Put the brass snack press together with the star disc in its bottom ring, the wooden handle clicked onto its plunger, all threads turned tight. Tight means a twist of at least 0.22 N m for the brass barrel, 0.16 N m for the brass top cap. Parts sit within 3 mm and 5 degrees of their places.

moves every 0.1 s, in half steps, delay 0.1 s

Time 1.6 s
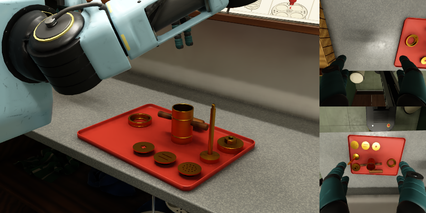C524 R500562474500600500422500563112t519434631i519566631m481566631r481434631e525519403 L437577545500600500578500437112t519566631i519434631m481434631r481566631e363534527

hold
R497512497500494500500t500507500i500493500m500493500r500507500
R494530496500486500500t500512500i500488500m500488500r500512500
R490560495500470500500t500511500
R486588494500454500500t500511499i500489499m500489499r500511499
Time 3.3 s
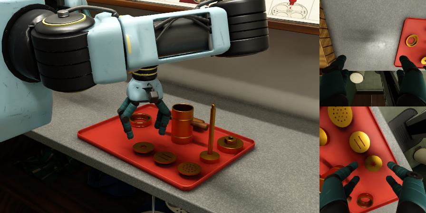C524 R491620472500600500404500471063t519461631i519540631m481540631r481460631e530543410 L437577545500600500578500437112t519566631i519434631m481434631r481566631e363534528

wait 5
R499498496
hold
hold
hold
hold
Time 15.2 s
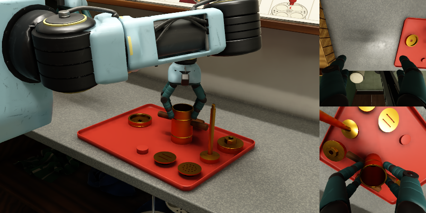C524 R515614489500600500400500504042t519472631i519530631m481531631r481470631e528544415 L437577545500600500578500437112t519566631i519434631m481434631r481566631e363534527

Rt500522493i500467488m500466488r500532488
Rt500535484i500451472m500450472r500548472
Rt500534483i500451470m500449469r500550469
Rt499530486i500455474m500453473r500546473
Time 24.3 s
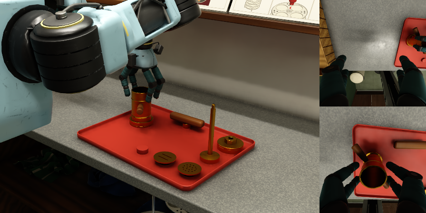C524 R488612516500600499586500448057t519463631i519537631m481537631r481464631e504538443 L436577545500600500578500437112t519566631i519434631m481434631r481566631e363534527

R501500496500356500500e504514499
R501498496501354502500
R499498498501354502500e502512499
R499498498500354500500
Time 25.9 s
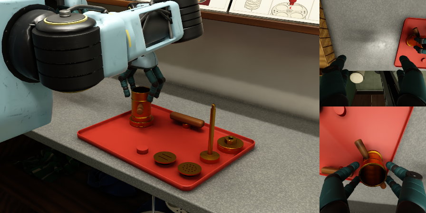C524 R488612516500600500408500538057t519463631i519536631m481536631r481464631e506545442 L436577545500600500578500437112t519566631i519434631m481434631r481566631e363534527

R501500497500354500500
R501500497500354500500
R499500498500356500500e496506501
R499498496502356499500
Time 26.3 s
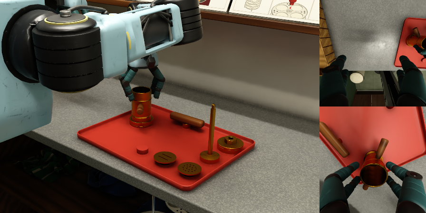C524 R488612516500600500409500458057t519463631i519536631m481536631r481464631e507546442 L436577545500600500578500437112t519566631i519434631m481434631r481566631e363534527

R499498496502366499500
R499498496500382500500
R501500497500420500500
hold
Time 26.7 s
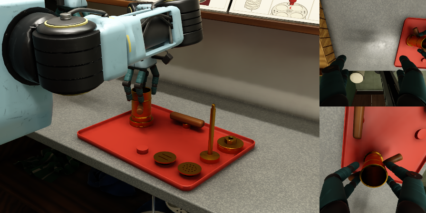C524 R488612516500600500461500408057t519463631i519536631m481536631r481464631e507547442 L436577545500600500578500437112t519566631i519434631m481434631r481566631e363535527

hold
hold
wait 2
Rt500512500i500488500m500488500r500512500
R499500498
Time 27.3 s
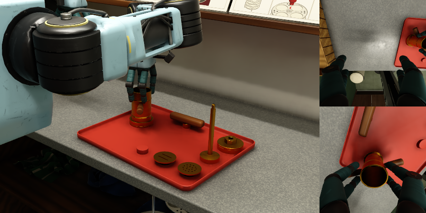C524 R488612516500600500472500404057t519463631i519536631m481536631r481464631e507547442 L436577545500600500578500437112t519566631i519434631m481434631r481566631e363535527

Rt500512500i500488500m500488500r500512500
R499500498500502500500t500503500i500499500m500499499r500505500
R501504497500520500500t500514496i500478494m500477493r500521494e495494504
R501506496500544500500t500528488i500458480m500457479r500541480
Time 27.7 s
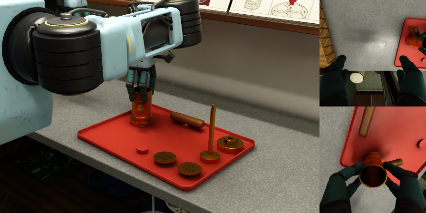C524 R488612516500600500471500404041t519472631i519530631m481530632r481471631e507547442 L436577545500600500578500437112t519566631i519434631m481434631r481566631e363535527

R501508496500582500500t500537480i500447465m500446464r500551465
R499508496500614500500t499535482i500448466m500447466
R499510496500636500500m500448466r500550466e497504503
R499512496500646500500t498533483e496498501
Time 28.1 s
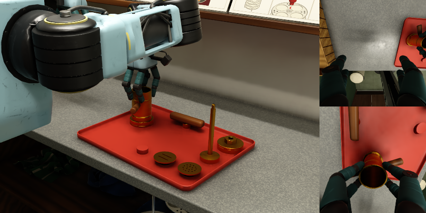C524 R488612516500600500438500421035t520476630i519527631m481528631r481474631e507547442 L436577545500600500578500437112t519566631i519434631m481434631r481566631e363534527

R499516498500648500500
R499518498500648500500
R499520498500648500500
R499522498498648501500e495504504
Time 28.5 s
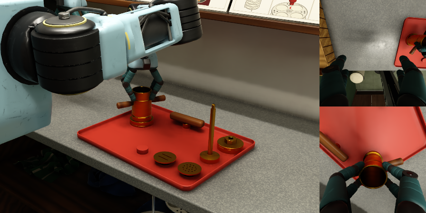C524 R488612516500600501400500492035t520476630i519527630m481528631r481474631e506546442 L436577545500600500578500437112t519566631i519434631m481434631r481566631e363535527

R499522498498648501500e494502506
R500522500498650501500e493500504
R500522500498650501500e494502502
R500522500498650501500e493502504
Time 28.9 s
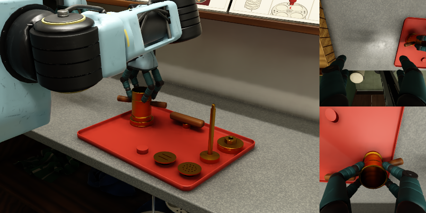C524 R488613516500600501427499569035t520476629i519527630m481528631r481474630e506545442 L436577544500600500578500437112t519566631i519434631m481434631r481566631e363534528

R502522499498648501500
R502522499498648501500
R502522499500648500500
R502520499500650500500e496498501
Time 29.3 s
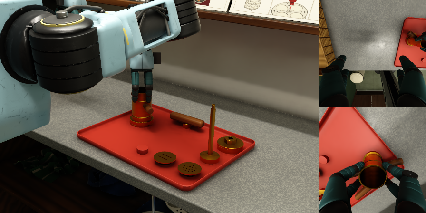C524 R487613516500600500503500600035t520476629i519527630m481528630r481474630e505544443 L436577544500600500578500437112t519566631i519434631m481434631r481566631e363534528

R502520499500650500500e495498504
R502520499499648503500e495500504
R502520499501636502500e497502503
R504520499501624502500e497500503
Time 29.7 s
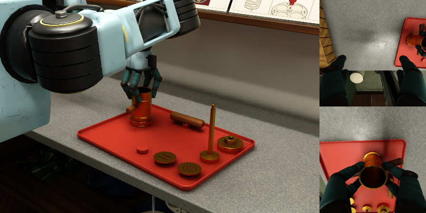C524 R487613516501600500576499565035t520476629i519527630m481528631r481474630e505543443 L436577545500600500578500437112t519566631i519434631m481434631r481566631e363534528

R503520497500614500500
R503520497498606501500
R503520497500594500500
R503520497501580502500
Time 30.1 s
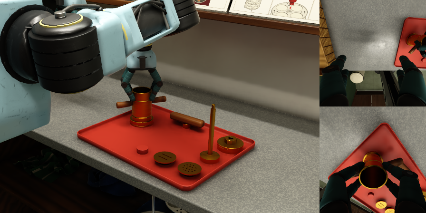C524 R487613516501600500600499503035t520476629i519527630m481528631r481474630e504541443 L436577545500600500578500437112t519566631i519434631m481434631r481566631e363534528

R501520497501556502500
hold
hold
hold
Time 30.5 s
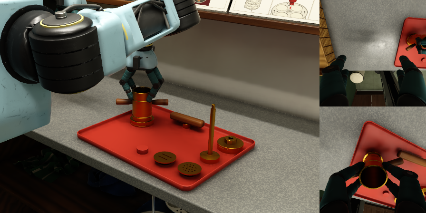C524 R488613516500600500595500468035t520476629i519527630m481528631r481474630e504541443 L436577545500600500578500437112t519566631i519434631m481434631r481566631e363534528

hold
R501520496
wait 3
R501510496t499518493i500470488m500470488r500529488
R501500497500500500500t500501500i500499500m500501500r500499500
Rt500498500i500502500m500502500r500498500
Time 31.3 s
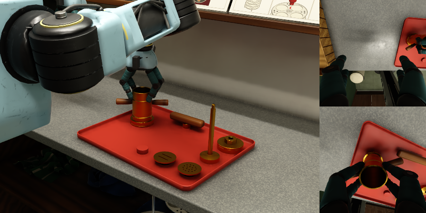C524 R488613516500600500594500467036t520476629i519528630m481528631r481474630e504541443 L436577545500600500578500437112t519566631i519434631m481434631r481566631e363534528

R499496498t500496500i500504500m500504500r500496500
R501484496t500492500i500507500m500507500r500493500e498488501
R502466493500498500500t499490501i500508500m500507500r500492500e501480496
R511440482500490500500t499493501i500505500e513464481
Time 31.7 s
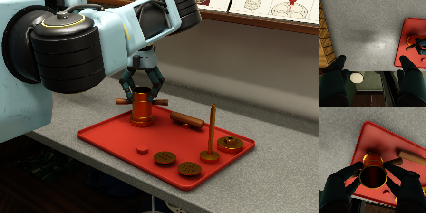C524 R488612516500600500594499467045t520471630i519532631m481532631r481469630e505540443 L437577545500600500578500437112t519566631i519434631m481434631r481566631e363534527

R526420464500480500500t499497501m500502500r500497500
R550424433500460500500r500499501
R573438407500444500500m500499501
R590456387498432501500e583474393
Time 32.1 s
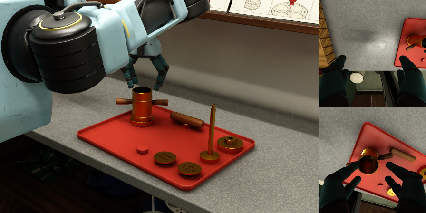C524 R491601512501600500597499477056t519464631i519536631m481537631r481464631e509533438 L436577545500600500578500437112t519566631i519434631m481434631r481566631e363534527

R596464379498426501500m500499500e578480383
R597468376498422501500e570488377
R596470375498422501500e558494374
R598470374498422501500
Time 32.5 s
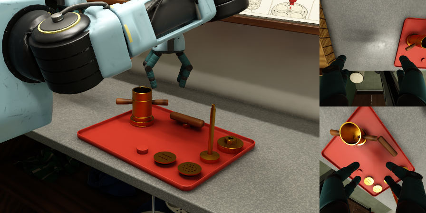C524 R507595494501600501599499517056t519464631i519536631m481536631r481464631e523529419 L437577545500600500578500437112t519566631i519434631m481434631r481566631e363534527

R598472374498422501500
R596474379497424499500
R590476387497428499500
R574484405496440499500
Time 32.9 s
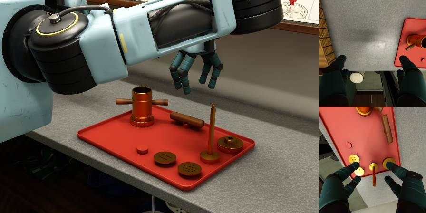C524 R523590474500600501582499557056t519464631i519536631m481536631r481464631e531530397 L437577545500600500578500437112t519566631i519434631m481434631r481566631e363534527

R558496425496454499500
R537512450497470499500
R519522473e500506481
R506520487
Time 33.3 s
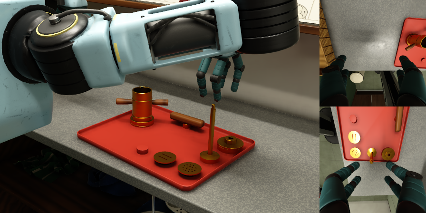C524 R534589461500600501563499578056t519464631i519536631m481536631r481464631e532534384 L437577545500600500578500437112t519566631i519434631m481434631r481566631e363534527

hold
hold
hold
hold
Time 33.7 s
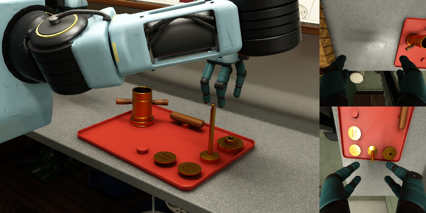C524 R535591460500600500560500580056t519464631i519536631m481536631r481464631e532534383 L437577545500600500578500437112t519566631i519434631m481434631r481566631e363534527

R497510499t500505500i500495500m500495500r500505499
R497522499498500501500
R497536499t500505500
R497544499t500505500i500495500m500495500r500505500
R497548499t500505500i500495500m500495500r500505500
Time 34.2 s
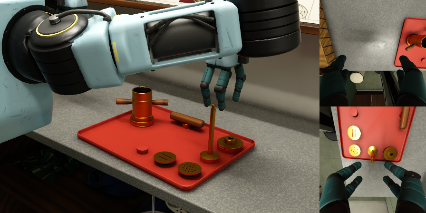C524 R535594460500600499560500580048t519469631i519533631m481532631r481468631e533535384 L437577545500600500578500437112t519566631i519434631m481434631r481566631e363534527

R497546499t500505500m500495500
R499538498t500505500i500496500m500495500r500504500
R499526498t500505500i500496500m500495500r500504500
R499516498t500505500i500496500m500495500r500504500
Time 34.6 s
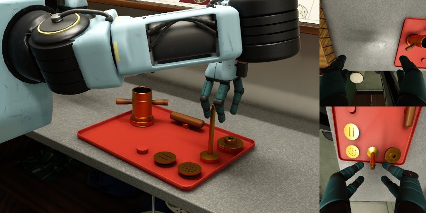C524 R535602460500600499560501580038t519474631i519528631m481527631r481472631e533537384 L437577545500600500578500437112t519566631i519434631m481434631r481566631e363534527

Rt500505500i500496500m500495500r500504500
Rt500505500i500496500m500495500r500504500
Rt500505500i500496500m500495500r500504500
R497498499t500505500i500496500m500495500r500504500
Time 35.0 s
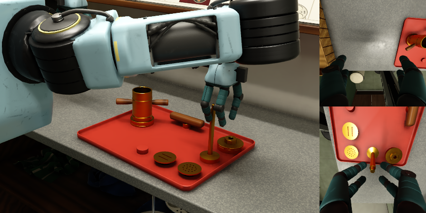C524 R535604460500600499560501580027t519480631i519524631m481521631r481477631e533538384 L437577545500600500578500437112t519566631i519434631m481434631r481566631e363534527

Rt500505500i500496500m500496500r500504500
Rt500505500i500496500m500496500r500504500
Rt500505500i500496500m500496500r500504500
Rt500505500i500502500m500496500r500498500
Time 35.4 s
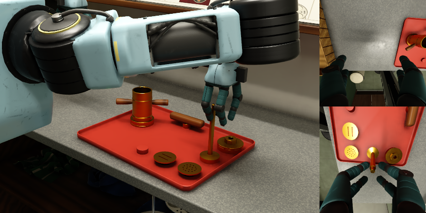C524 R535604460500600499560501580017t519486631i519519631m481516631r481481631e533538384 L437577545500600500578500437112t519566631i519434631m481434631r481566631e363534527

Rt500499500m500496500
Rt500498500m500496500
Rm500496500
Rm500496500
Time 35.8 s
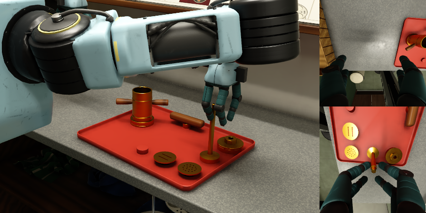C524 R535604460500600499560501580017t519488631i519520631m481512631r481480631e533538384 L437577545500600500578500437112t519566631i519434631m481434631r481566631e363534527

Rm500496500
Rm500496500
Rt500503499i500496500m500497499r500504500
Rt500510496i500486496m500488494r500514496
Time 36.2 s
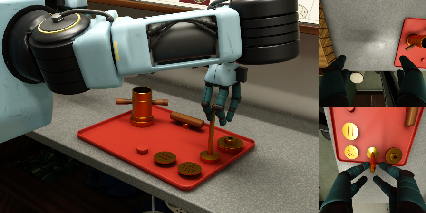C524 R535604460500600499560501580018t519487631i519521631m481508631r481479631e533538384 L437577545500600500578500437112t519566631i519434631m481434631r481566631e363534527

Rt500516492i500476490m500479487r500524490
Rt500518490i500473486m500475483r500527486
Rt500513493i500480490m500484489r500518491
Rt500514493i500478489m500483489r500519490
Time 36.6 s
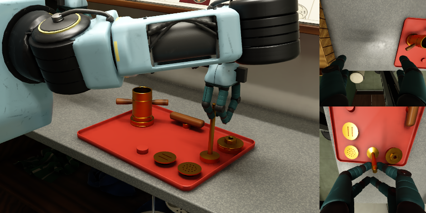C524 R535604460500600499560501580006t519493629i519514629m481499627r481489628e533538384 L437577545500600500578500437112t519566631i519434631m481434631r481566631e363534527

Rt500515493i500477489m500482489r500520490
hold
Ri500476488m500481488r500521489
Rt500515492i500475487m500481487
Rt500516492r500522488
Ri500474486m500480486
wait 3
R497498499
hold
hold
R496482499
R493466504500498500500
R482444523500488500500
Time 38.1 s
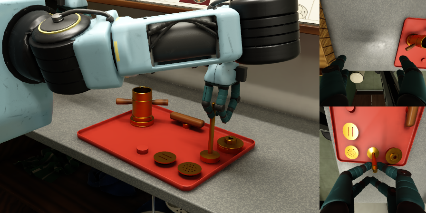C524 R535603460500600499560501580005t519493629i519514629m481499627r481489628e533538384 L437577545500600500578500437112t519566631i519434631m481434631r481566631e363534527

R466428545500474500500e494468548
R444426575500454500500e490462575
R427434599500440500500e483462604
R417442613500430500500e475468619
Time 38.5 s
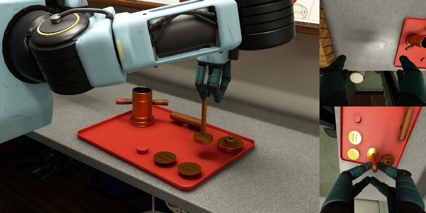C524 R529592468500600499546501589005t519493629i519514629m481499627r481489628e532534390 L437577545500600500578500437112t519566631i519434631m481434631r481566631e363534527

R413446621501428502500e465474627
R409448622501426502500e454480626
R408448620503426501500e444484625
R408448620503426501500e431488625
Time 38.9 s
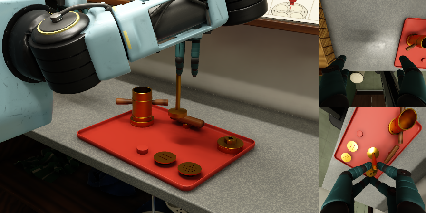C524 R515584488500600498507502600005t519493629i519514629m481499627r481489628e527529410 L437577545500600500578500437112t519566631i519434631m481434631r481566631e363534528

R410448619503426501500e418492623
R413450616503428501500e406496619
R421456607502434499500
R434468588502444499500
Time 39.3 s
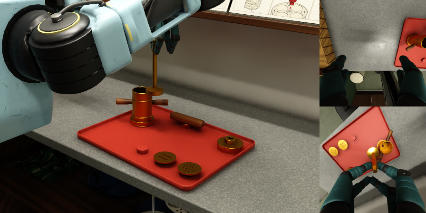C524 R500575508500600498466501594005t519493629i519514629m481499627r481489628e514527430 L437577545500600500578500437112t519566631i519434631m481434631r481566631e363534527

R448482567502458499500
R469502540504472501500
R487516517
R497518503
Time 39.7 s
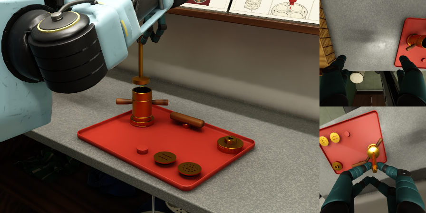C524 R491573519500600499445501583005t519493629i519514629m481499627r481489628e500528443 L436577545500600500578500437112t519566631i519434631m481434631r481566631e363534527

hold
hold
hold
hold
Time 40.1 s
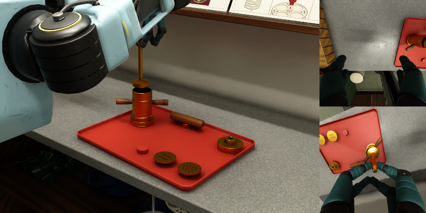C524 R491575519500600500444500583005t519493629i519514629m481499627r481489628e500529443 L437577545500600500578500437112t519566631i519434631m481434631r481566631e363534527

hold
hold
hold
R502498493
hold
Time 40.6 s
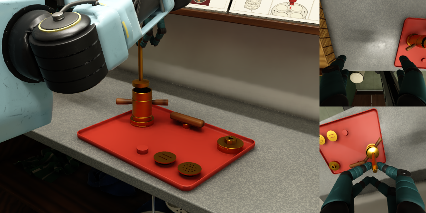C524 R491575519500600500444500583005t519493629i519514629m481499627r481489628e500529443 L437577545500600500578500437112t519566631i519434631m481434631r481566631e363534527

hold
hold
hold
hold
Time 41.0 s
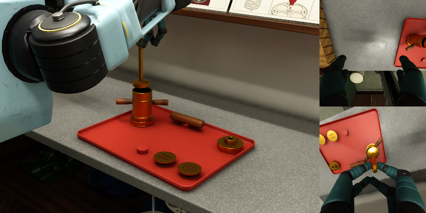C524 R492575519500600500444500583005t519493629i519514629m481499627r481489628e501529443 L437577545500600500578500437112t519566631i519434631m481434631r481566631e363534527

hold
hold
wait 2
R506510492
R510528491501500502500
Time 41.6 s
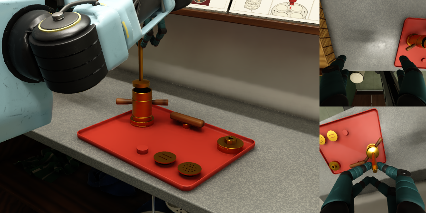C524 R492575519500600500444500583005t519493629i519514629m481499627r481489628e501529443 L436577545500600500578500437112t519566631i519434631m481434631r481566631e363534527

R510554491
R506576494e517530494
R503590495
R501602496
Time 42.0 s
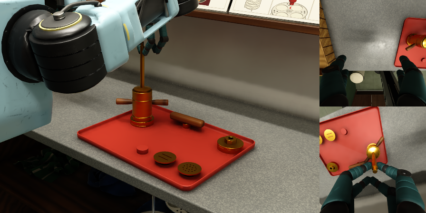C524 R493582518499600501444499583005t519493629i519514629m481499627r481489628e504532442 L436577545500600500578500437112t519566631i519434631m481434631r481566631e363534527

R501602497500500500500
R503594497
R501576497
R501554496
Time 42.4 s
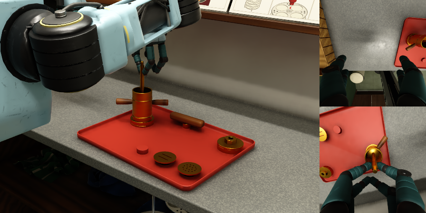C524 R493596518499600500444499583005t519493629i519514629m481499627r481489628e505538442 L436577545500600500578500437112t519566631i519434631m481434631r481566631e363534528

R501534496
hold
hold
hold
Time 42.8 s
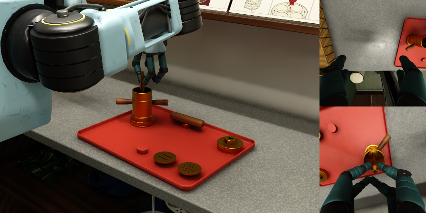C524 R493602518498600500444499583005t519493629i519514629m481499627r481489628e506541442 L436577545500600500578500437112t519566631i519434631m481434631r481566631e363534528

hold
R499504496t500512494i500480490m500485490r500517491
R499500496t500504498i500493497m500495497r500506497
R499498496t500499500i500501500m500501500r500499500
R499496498t500497500i500503500m500503500r500497500
R501484496500500500500t500495500i500505500m500505500r500495500
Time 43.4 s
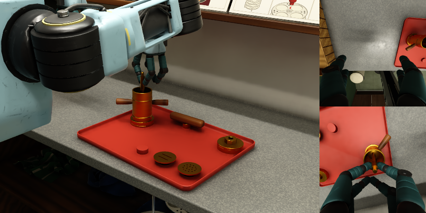C524 R493602518499600500444499583007t519492629i519515629m481500627r481488629e506541442 L437577545500600500578500437112t519566631i519434631m481434631r481566631e363534528

R503466495500498500500t500479501i500519501m500524503r500483502
R509440489500490500500t500468501i500530501m500537503r500470502e500468494
R520424479500478500500t500463501i500536501m500545503r500463502
R546440460500454500500i500524501r500474501
